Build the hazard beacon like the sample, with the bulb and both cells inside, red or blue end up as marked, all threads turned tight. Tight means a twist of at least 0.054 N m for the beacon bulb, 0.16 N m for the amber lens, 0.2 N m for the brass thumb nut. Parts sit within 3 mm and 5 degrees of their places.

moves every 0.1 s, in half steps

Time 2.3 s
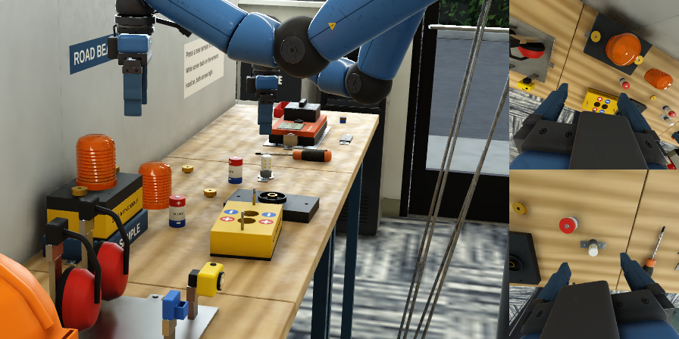C516 R508617747500600500496500600094e561576690 L450579615500600500496500600094e520546586

hold
B499498501
B497494505
B495488510
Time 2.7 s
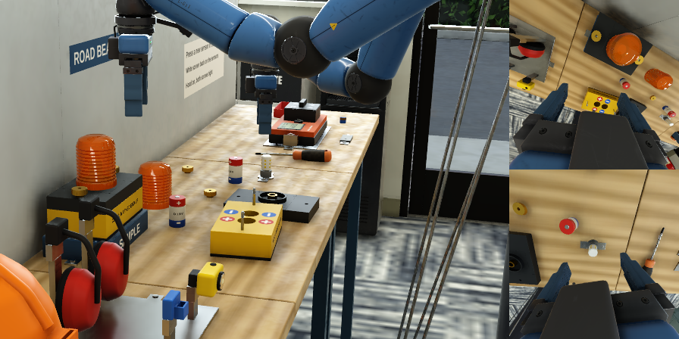C516 R508617747500600500495500600094e561576691 L450579615500600500495500600094e521546586

B492481515
L502498505 B489475519
R502502505 B487470523
B486466526
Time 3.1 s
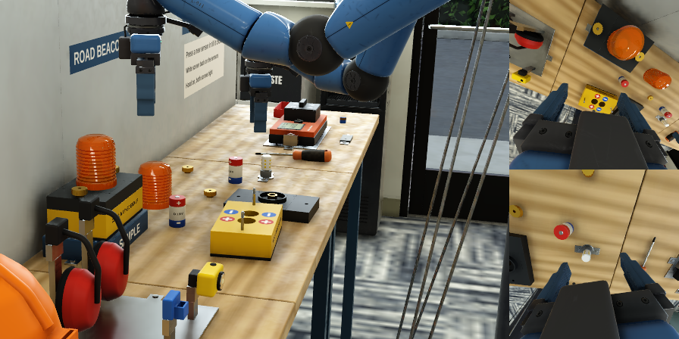C516 R504617753500600500489500599094e561576698 L455579617500600500489500599094e526546592

B485463529
B484461532
B483459533
B483458533
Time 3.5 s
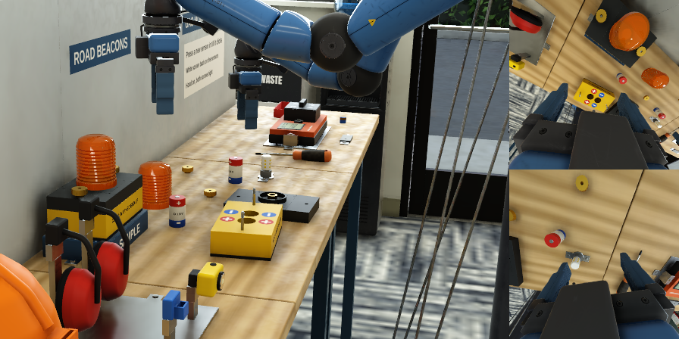C516 R497617760500600500479500598094e559576711 L462579620500600500479500598094e535546602

B483459532
B484460532
B484462530
B486465527
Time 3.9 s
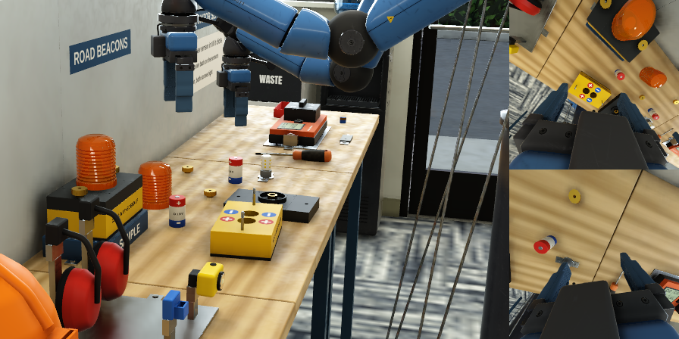C516 R490617768500600500470500595094e556576725 L468579625500600500470500595094e542546614

B487470524
B489475521
B491480517
B494485512
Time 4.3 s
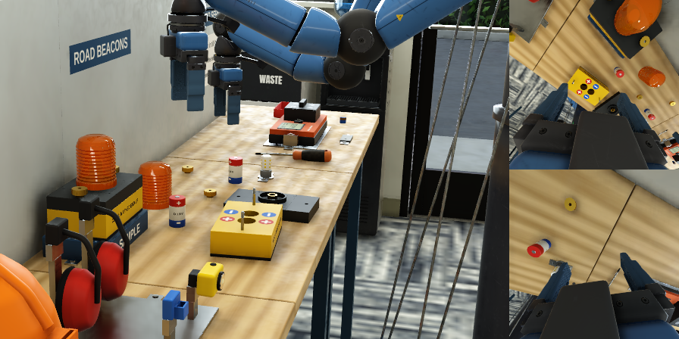C516 R484617771500600500464500593094e553576733 L471579628500600500464500593094e547546622

B496491507
hold
hold
hold
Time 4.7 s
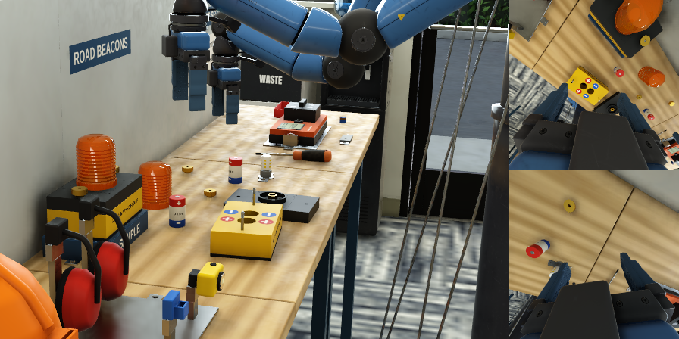C516 R484617772500600500464500593094e552576735 L472579628500600500464500593094e548546623

hold
hold
hold
hold
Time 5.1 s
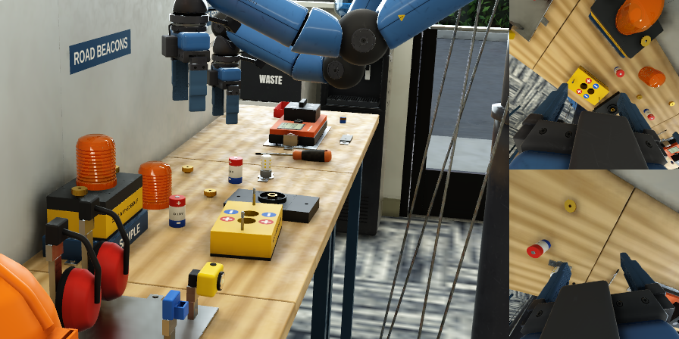C516 R484617771500600500464500593094e552576735 L472579628500600500464500593094e548546623

hold
hold
hold
R505502483500506500491 L507500479499500517500
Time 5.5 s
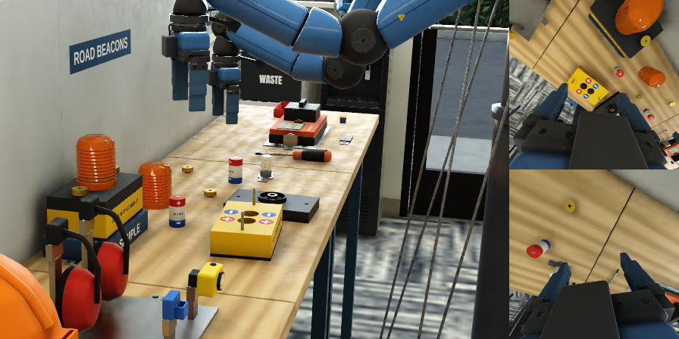C516 R484617771500600500464500593094e552576735 L472579627498600500464499593094e548546623

R509506465500514500474 L516502457497500532500
R515510441500524500500 L535504430496500529500
R519512421500532500461 L549502406493500521500
R522516405500538500500 L557504394491500516500
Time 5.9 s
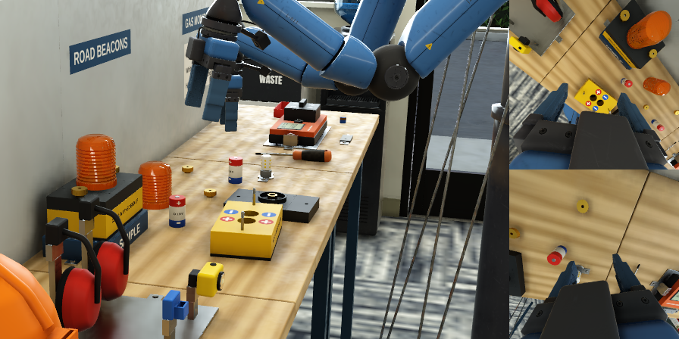C516 R486619759500600500480500598067e558579729 L478580613479598497464496593094e561560617

R522518398500542500485 L558504392491498511500
R521518407500538500500 L558506392492498508500
R516516422499532502500 L560506393493500506500
R513512445497524501500 L559504399494500504500
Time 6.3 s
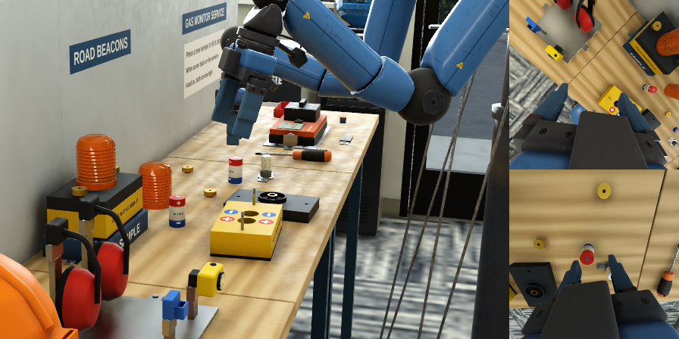C516 R491623737500600501511499599052e567582722 L493581586472595491464498593094e573569608

R509508465498516499500 L552504409495498502500
R503504482 L538504432
R500500496500502500500 L525502457
L513500480
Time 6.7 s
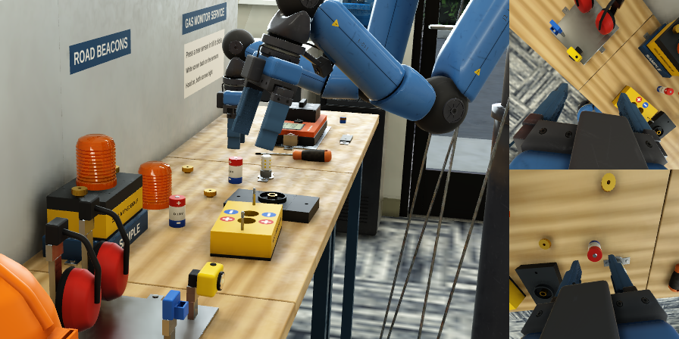C516 R492624734500600500516500599052e569582721 L500582573471595489464500593094e579571603

R499500502
hold
hold
R502514501 L500500500
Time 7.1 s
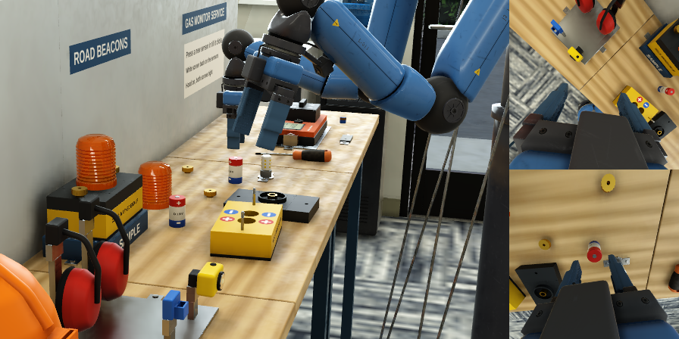C516 R492625734500600500516500599052e569582721 L501581573471595489463500593094e579571603

R502528501500500500497
R502536501
R500538500
R500534500
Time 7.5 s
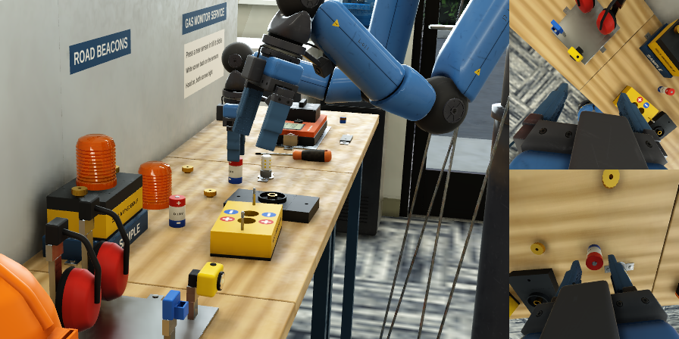C516 R492633734500600500516500599049e570582721 L501582573471595489463500593094e579571603

R500526500
hold
R502502501
hold
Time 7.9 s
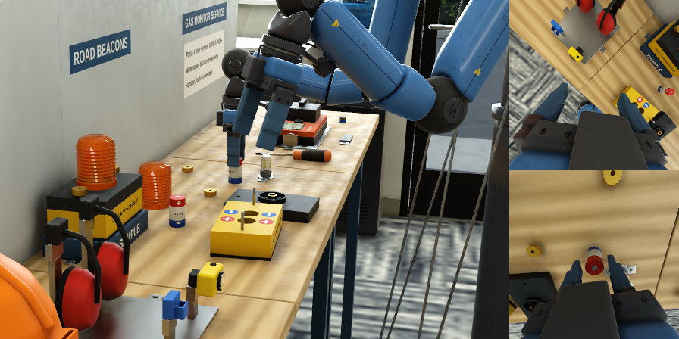C516 R492635734500600500516500599049e571582721 L501582573471595489463500593094e579571603

R500500500500500500475
hold
hold
hold
hold
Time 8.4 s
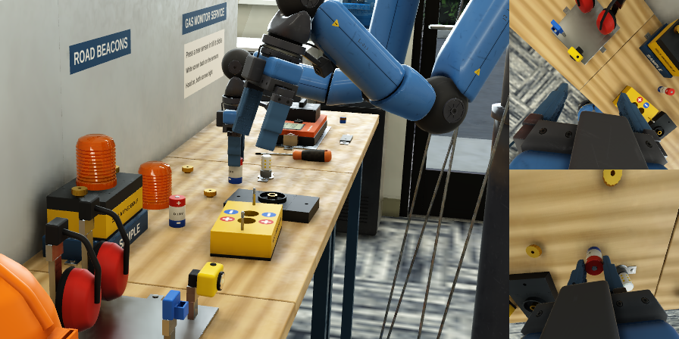C516 R492635734500600500516500599032e571582721 L501582573471595489463500593094e579571603

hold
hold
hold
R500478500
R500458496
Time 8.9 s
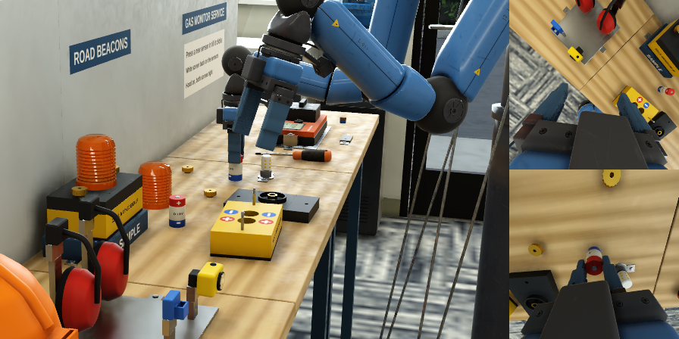C516 R492632734500600500516500599032e571582721 L501582573471595489463500593094e579571603

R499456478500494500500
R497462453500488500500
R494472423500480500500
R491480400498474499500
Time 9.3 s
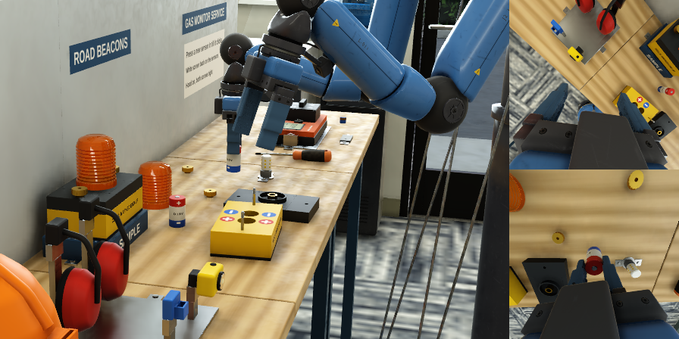C516 R491625721500600501505499600032e570582720 L501582573471595489463500593094e579571603

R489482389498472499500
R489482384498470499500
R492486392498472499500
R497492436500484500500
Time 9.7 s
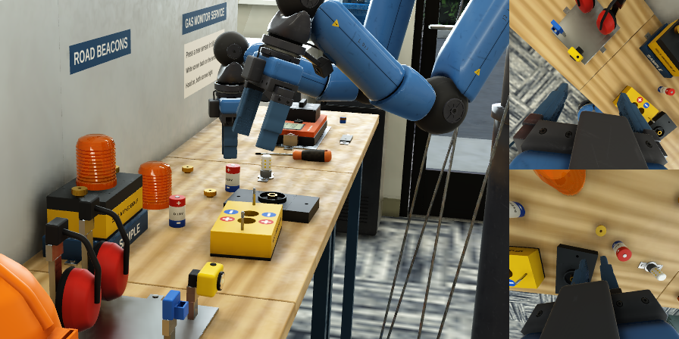C516 R489622698500600501484499599024e565581716 L501582573471595489463500593094e579571603

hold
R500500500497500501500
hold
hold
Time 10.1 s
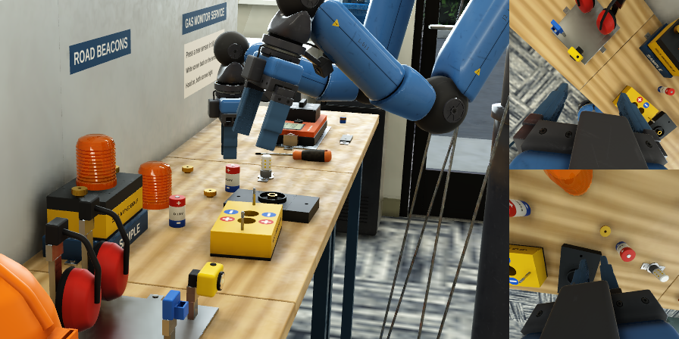C516 R489621697500600500484500599024e565581715 L501582573471595489463500593094e579571603

hold
R502502520500504500513
R505506544500508500527
R506510566500514500500
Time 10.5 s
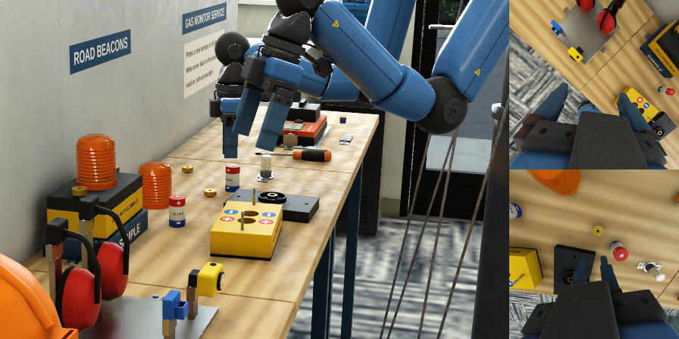C516 R489622704500600500488500599032e566581716 L501582573471595489463500593094e579571603

R507512579500516500500
R507510570500514500500
R505506548500510500500
R503502523
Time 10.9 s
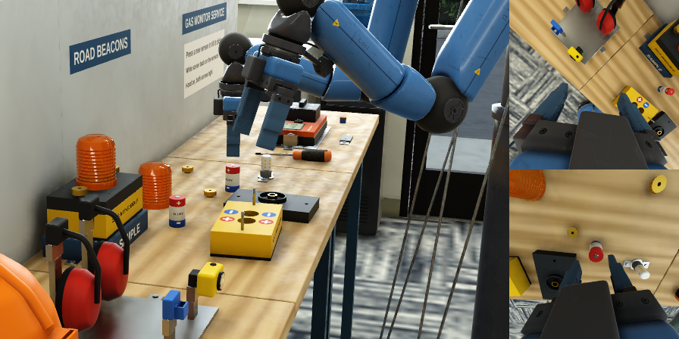C516 R491624716500600499497501600051e569582719 L501581573471595489463500593094e579571603

hold
hold
hold
R500514500
